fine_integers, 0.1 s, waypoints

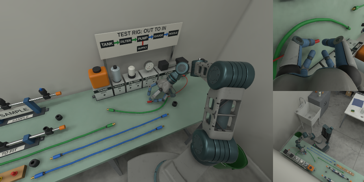R 501 18 51, -7 59 -81, 64 64 42, 38, tips 0 -28 157, 28 0 157, 0 28 157, -28 0 157. Base. Head -4 47. Camera 20 158 635, 68 -5 -73, -7 -100 0
50071,1808,5106,-9161,-25943,-8126,3779,0,-2840,15721,2833,0,15714,0,2839,15705,-2810,0,15740,0,0,0,-664,8217

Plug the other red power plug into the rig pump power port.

49515,3269,3116,-9021,-25676,-8595,3733,0,-2749,15708,2844,0,15710,0,2754,15701,-2730,0,15739,-5,0,-7,-799,8110
